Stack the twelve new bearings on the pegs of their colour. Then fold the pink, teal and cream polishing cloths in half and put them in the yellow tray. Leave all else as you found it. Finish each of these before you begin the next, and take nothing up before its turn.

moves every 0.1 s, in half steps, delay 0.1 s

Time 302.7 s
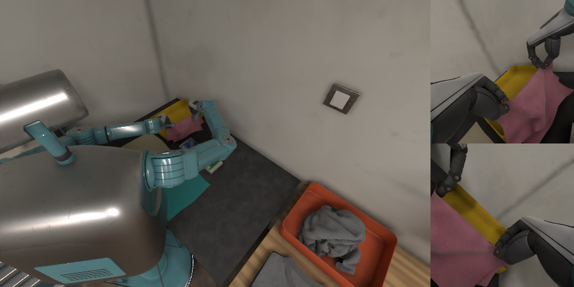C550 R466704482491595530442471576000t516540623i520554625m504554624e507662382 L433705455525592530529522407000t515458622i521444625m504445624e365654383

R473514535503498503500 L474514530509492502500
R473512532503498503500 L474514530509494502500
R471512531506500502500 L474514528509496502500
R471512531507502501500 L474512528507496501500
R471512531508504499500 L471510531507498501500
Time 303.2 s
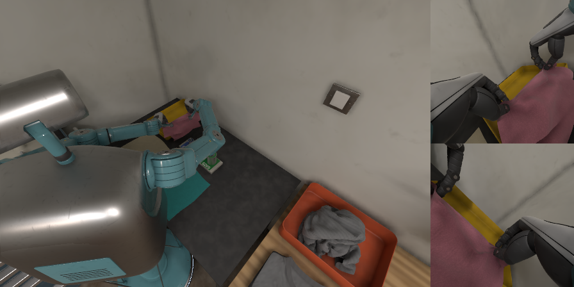C550 R459707491488593533442466574000t516540623i520554625m504554624e495663389 L426709463521590538534530411000t515458622i521444625m504445624e367656381

R471510531508504499500 L471510531506498500500
R470510529510504498500 L470512529507498498500
R468510528511506496500 L471510528507500498500
R468508528513510498500 L468510528507502498500
R469510526514512496500 L467510527508504497500
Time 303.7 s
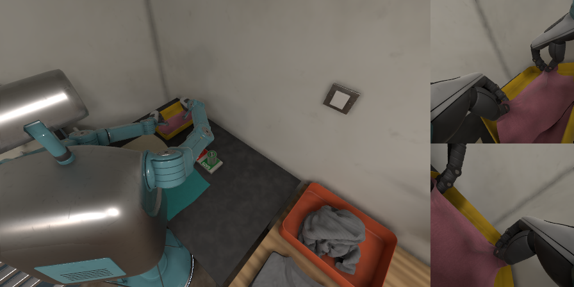C550 R451710500491591542445461573000t516540623i520554625m504554624e483662394 L419712472522588543535534413000t515458622i521444625m504445624e367657381

R472508523514516496500 L468510525510506495500
R475506520514516496500 L473508522508506497500
R481504513511512499500 L481506516505506497500
R491502508507508498500 L489504509504504498500
R495500503
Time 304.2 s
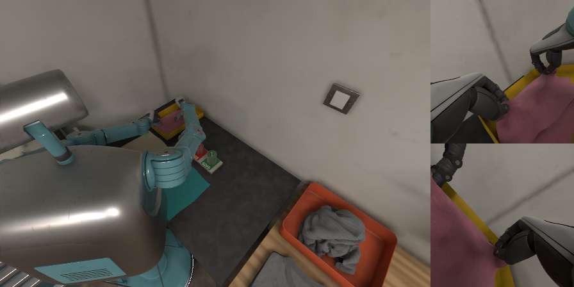C550 R445712505498585552453454575000t516540623i520554625m504554624e474663395 L412714478527584547532539414000t515458622i521444625m504445624e363658381

R499500502 L499500502501500498500
hold
hold
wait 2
R500502500 L501500498500502500500
R501508498 L501504498498502499500
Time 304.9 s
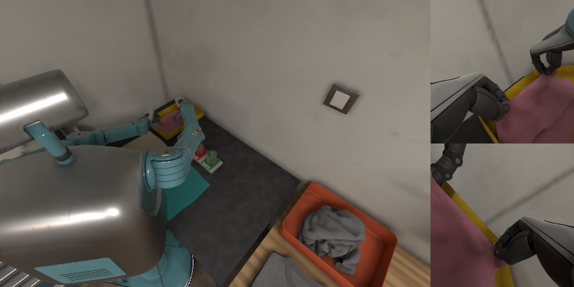C550 R445712506500585552453454575000t516540623i520554625m504555624e473663395 L412714478527583548532539414000t515458622i521444625m504445624e363659381

R503514497500500497500 L501510498498504496500
R505518494498502496500 L503516497500506494500
R504522493497502495500 L503518497500508494500
R504522493497502495500 L503516497497508495500
R504516495498500496500 L503512497498506496500
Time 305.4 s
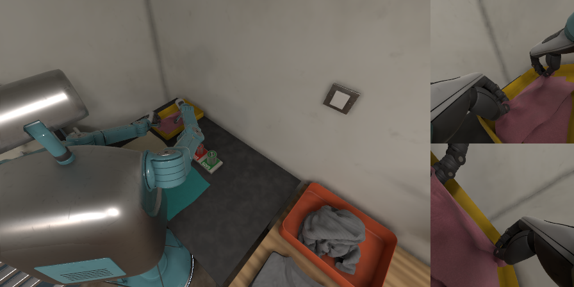C550 R446715504502586551452456576000t516540623i520554625m504554624e472664395 L413717477532583546529538412000t515458622i521444625m504445624e362660380

R504510498500500497500 L501508498
R503504500
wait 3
Rt500505499i500496499 Lt501496499
Rt500501500i501500500m500502500 Lt501501500i500501499m500498500
Rt499496501i501504501m500505501 Lt500507502i500497500m500495501
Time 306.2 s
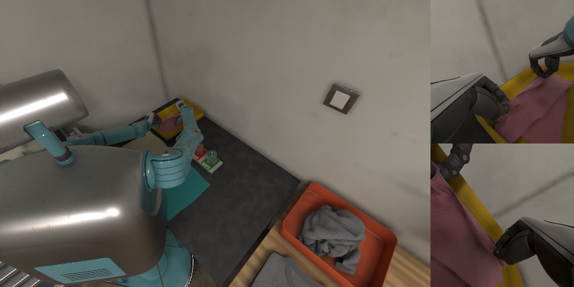C550 R446718504504586551452457576000t516540623i521554625m504554624e471665395 L413718477535582545528536411000t515458622i521444625m504445624e362661380

Rt499494501i500506501m500505501 Lt500509502i500496500m500495501
Rt499494501 Li500496501
Ri500503500m500502500
hold
hold
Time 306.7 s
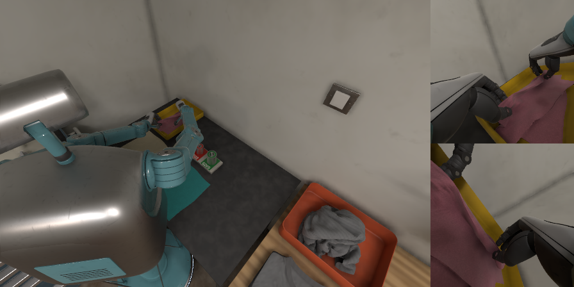C550 R446718504504586551452457576012t515533625i521560626m504560625e471665395 L413718477535582545528536411012t515466624i521440626m504440625e362661380

Rt500497500i500503500m500503500 Lt500503500i500497500m500496500
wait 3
Rt500498500i500502500m500502500 Lt500503500i500498500m500498500
Li500498500
Rm500502500
hold
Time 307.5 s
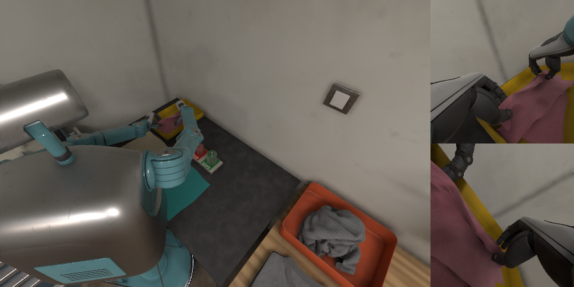C550 R446718504504586551452457576020t515529625i521565626m504565625e471665395 L413718477535582545528536411021t515471624i521435626m504435625e362661380

R500498500 L500498500
R499494502 L499494502
R499486502 L497486503500498500500
R497476503499500502500 L497478503499496502500
R499472502496498502500 L499474502497496503500
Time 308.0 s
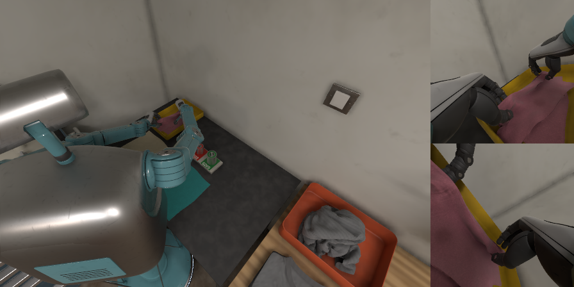C550 R446716504504586551452457576021t515529625i521565626m504565625e472665395 L413716477534583545529536411022t515472624i521435626m504435625e361660380

R500470500495496503500 L501472498496496505500
R502472494493494505500 L501472496495496506500
R505472491492492506500 L501472493495494509500
R506476490492492506500 L502476491495494509500
R505482491493492505500 L504482493496496507500
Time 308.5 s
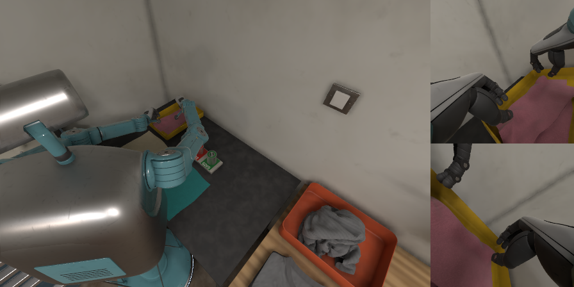C550 R446708503498589546450460577021t515529625i521565626m504565625e477664395 L413709476528586543531535411022t515472624i521435626m504435625e358657383

R502490494 L501492496
hold
hold
hold
R502494494499500502500t500495500i500505500m500505500 L501498498
R507484485496500502500t500489500i500510500m500510500 L503496500497502500500
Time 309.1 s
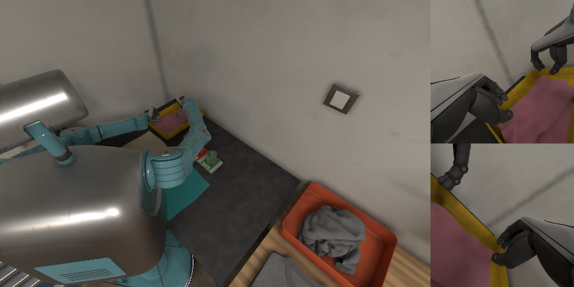C550 R447706501496590543448461576021t515529625i521565626m504566625e480663394 L413707475525587542531534411022t515472624i521435626m504435625e357656384

R516470469495502503500t500485500i500515500m500515500e554506480 L506494500493504502500
R522456456493502505500t501486500i500514500m500513500 L510490498492504503500
R527450441492502506500 L511488496492504503500
R527448431490504505500 L513488498492506503500
R526458427490506505500t500498500i500501500 L513490498490506502500
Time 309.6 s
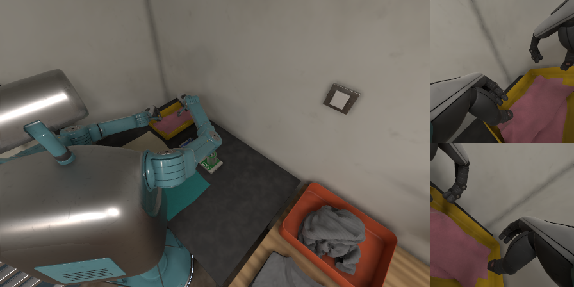C550 R451698492493592539451463579055t515512625i521582626m504582625e493665388 L415705475524590537528530409022t515472624i521435626m504435625e358654384

R524470426490506505500 L514490496490506502500
R522482422490508502500 L515490495492506503500
R521488420489508501500 L515492495492506503500
R519492416487510502500 L514494493493506502500
R518494415487510502500 L515492495493504502500
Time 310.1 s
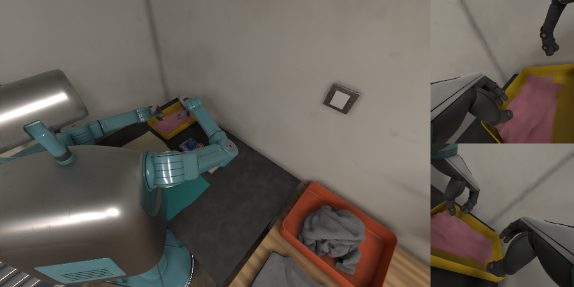C550 R457690471493594532457468584058t515510625i521583626m504583625e509666376 L418703473524593528522523405022t515472624i521435626m504435625e361650385

R515494412487512502500 L515492495493504502500
R513496411486512501500 L515494495495504503500
R512498410484514500500 L514496493495504503500
R510498408484514500500 L516496493495504503500
R508498414486514501500 L516496493496504502500
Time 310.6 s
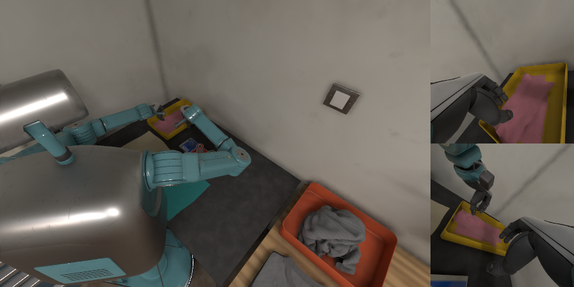C550 R460689448495597522468477592058t515510625i521583626m504583625e520664364 L422702471522595522517518403022t515472624i521435626m504435625e365648385

R504498425487512500500 L514496493497504500500
R503500444490510499500 L508498497497502500500
R502500467493506499500 L504500498
R502500486 L504500498
hold
